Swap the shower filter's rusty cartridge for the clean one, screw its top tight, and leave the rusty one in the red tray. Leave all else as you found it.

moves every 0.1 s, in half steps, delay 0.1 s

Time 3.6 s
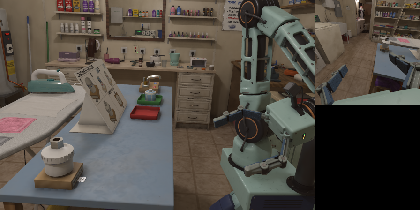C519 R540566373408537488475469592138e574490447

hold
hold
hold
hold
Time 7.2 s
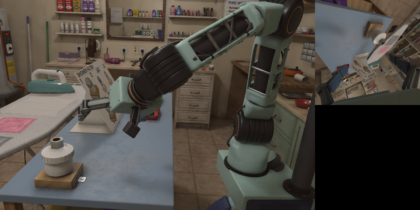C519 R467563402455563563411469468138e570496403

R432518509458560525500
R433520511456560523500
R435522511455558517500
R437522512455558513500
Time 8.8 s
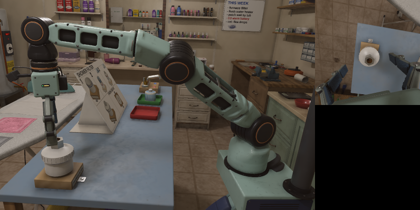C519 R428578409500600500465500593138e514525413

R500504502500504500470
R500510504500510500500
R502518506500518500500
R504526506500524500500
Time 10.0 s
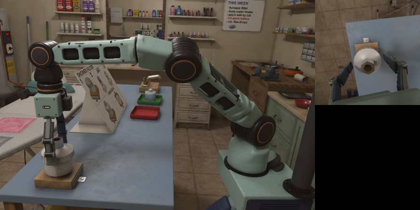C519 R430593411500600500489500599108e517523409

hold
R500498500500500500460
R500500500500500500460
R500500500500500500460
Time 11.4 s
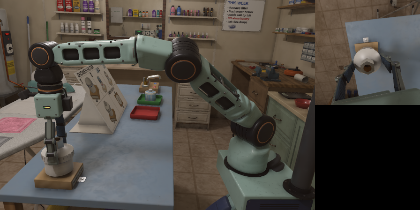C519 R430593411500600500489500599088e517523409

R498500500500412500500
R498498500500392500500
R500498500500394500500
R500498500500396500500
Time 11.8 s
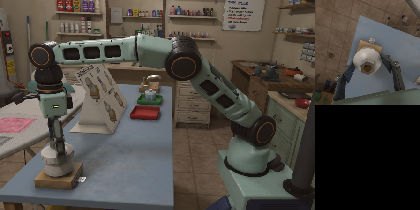C519 R430592411500600500433500574088e518521412

R500498500500396498500
R500498500500396498500
R500498500498394498500
R500498500498396498500
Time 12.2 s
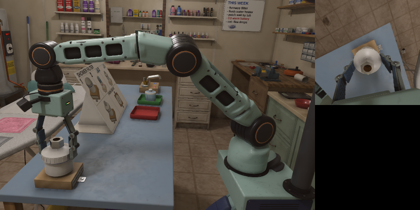C519 R430592411499600501400499504088e518520416

R500498500500394498500
R500498500500396498500
R500498500500396496500
R500498500500396498500
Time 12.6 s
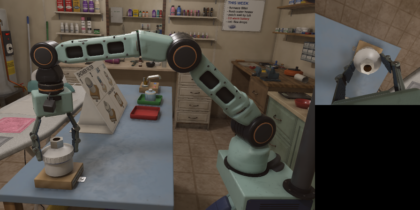C519 R429592411499600500428499431088e517519420

R500498500502396498500
R500498500502396498500
R500498500502396498500
R500498500502396500500
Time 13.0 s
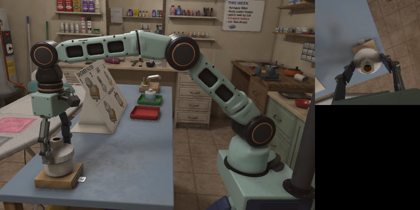C519 R429592411500600499499499400088e516519424

R500498500502396500500
R500496500502394500500
R500496502502394500500
R500496502500396502500
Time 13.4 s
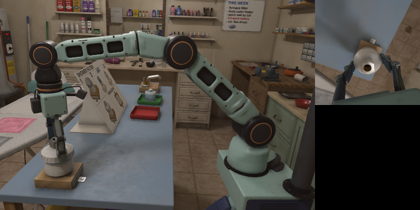C519 R429592411501600500572499430088e515520427

R500496502500398502500
R500496502500396500500
R500496502500396500500
R500496502500396500500
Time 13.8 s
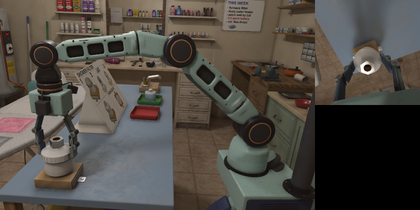C519 R430592411500600500600500502088e515520431

R500496502500394500500
R498496502500396500500
R498496502500396500500
R498496502500396500500
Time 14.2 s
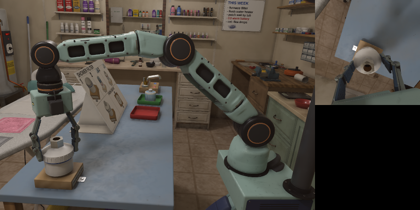C519 R430592411500600500568500573088e514520434

R498496502500394500500
R498496502500396500500
R498496502500404500500
R498496502500440500500
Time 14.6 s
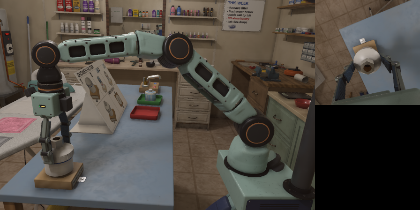C519 R430592411500600500495500600088e513521438

hold
hold
hold
R498496500500500500515
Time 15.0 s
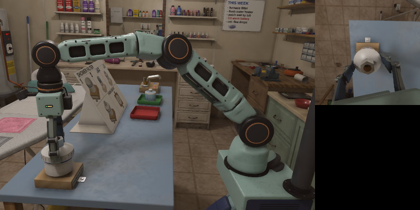C519 R430592411500600500478500598088e513521438

hold
hold
hold
R500502498500524500500
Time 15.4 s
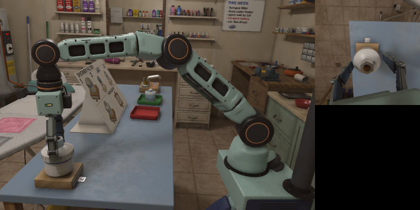C519 R429591411500600500478500597103e513522438

R500502500500568500500
R500500500500596500500
R500500500500602502500
R502500498500604502500
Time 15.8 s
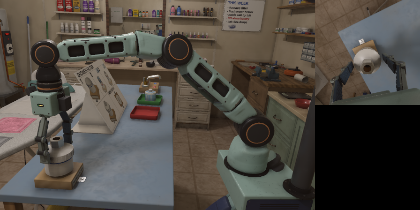C519 R429592411500600500539500592103e514521435

R502500500500606500500
R500500500500604500500
R500500500500604500500
R500500500500606500500
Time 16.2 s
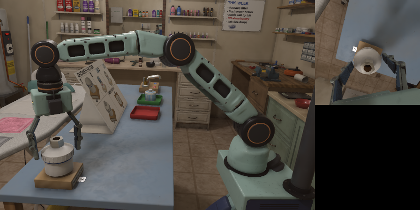C519 R430592411500600500594500535103e515520432

R498500500500604500500
R500500500500604500500
R502500500500604500500
R500500500500604500500
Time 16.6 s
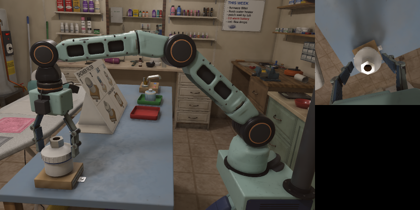C519 R430592411500600500590500457103e516519429

R500500500500604500500
R500500500502604500500
R500500500502604500500
R500502500500604502500
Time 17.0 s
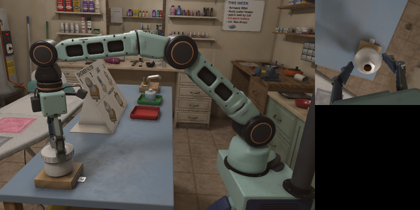C519 R429592411500600500532500405103e516519425

R500502500500602502500
R502500500500604500500
R500500500500604500500
R500500500500604500500
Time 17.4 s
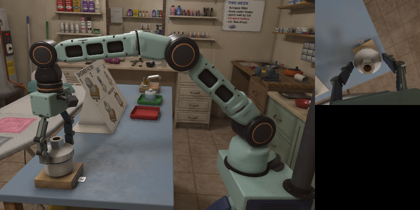C519 R430592411500600500455500411103e517519421

R500500500500604502500
R500500498500604502500
R500500500500604500500
R500500500500602500500
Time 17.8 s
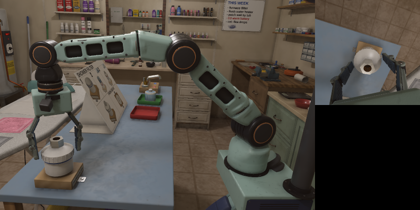C519 R430592411500600500404500470103e517520418

R500500500500604500500
R502500500500604500500
R500502500500606500500
R500502500500604502500
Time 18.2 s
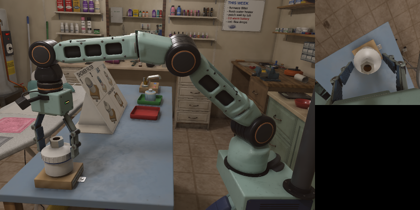C519 R430592411500600500412500548103e517521415

R500500500502604502500
R500500500500604500500
R500500498500604500500
R500500500500580500500
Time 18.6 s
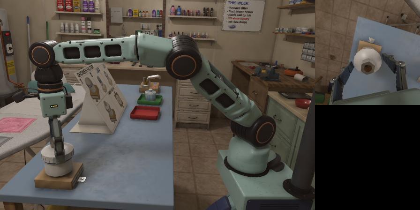C519 R430592411500600500474500596103e517522411

R500500500500536500500
hold
hold
R500500500500500500460
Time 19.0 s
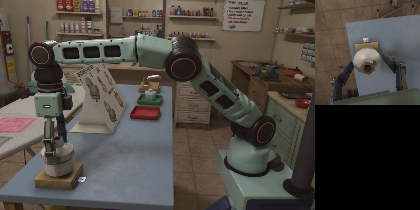C519 R430592411500600500490500599103e517522410

R500500500500500500460
R500500500500500500460
R500500500500500500460
R500500500500500500490
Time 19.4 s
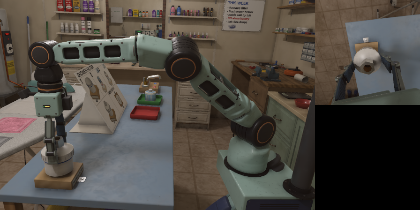C519 R430592411500600500490500599088e517522411

R500500500500500500490
R500500500500476500490
R500500500500432500500
R500500500500404500500
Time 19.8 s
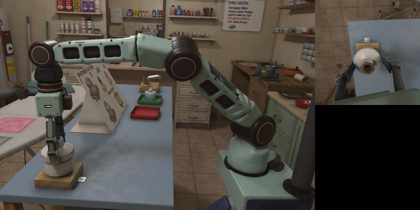C519 R430592411500600500466500594088e517522412

R500500500500398500500
R500500500500396500500
R500500498500396500500
R500500498500394500500
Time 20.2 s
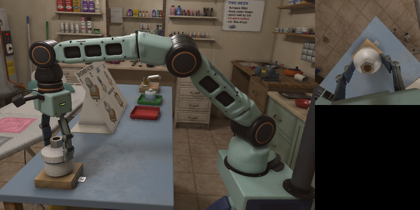C519 R430592411500600500409500542088e518520415

R500500498500396498500
R500500500500396498500
R500498500500396498500
R500498500500396498500
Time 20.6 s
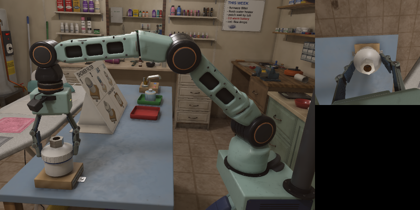C519 R430592411499600500407499464088e518519419

R500498500500396498500
R500498500500396498500
R500498500500396498500
R500498500502396498500
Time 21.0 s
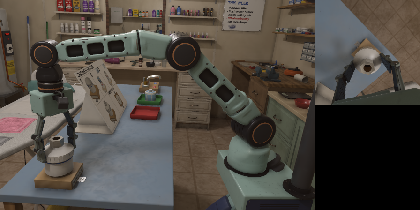C519 R429592411499600499460499408088e517519423

R500498500502394498500
R500498500502396498500
R500498500502396500500
R500498500500396500500
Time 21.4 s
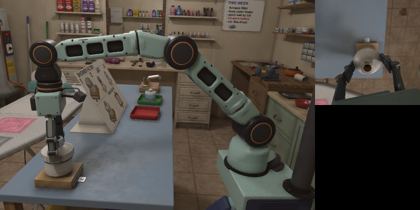C519 R429592411500600500538499408088e516519426

R500498500500396500500
R500498500500394500500
R500498500500396500500
R500498500500396500500
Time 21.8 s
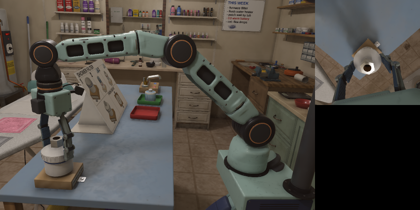C519 R430591411500600500593500464088e515520430

R500498502500396500500
R500498502500394500500
R500498502500396500500
R500496502500396500500
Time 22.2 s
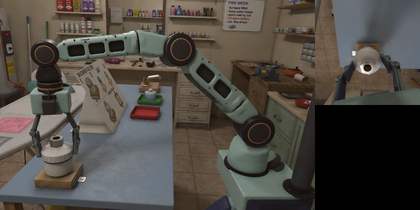C519 R430591411500600500591500542088e515520433

R498496502500398498500
R498496502500396498500
R498496500500396500500
R498496500500396500500
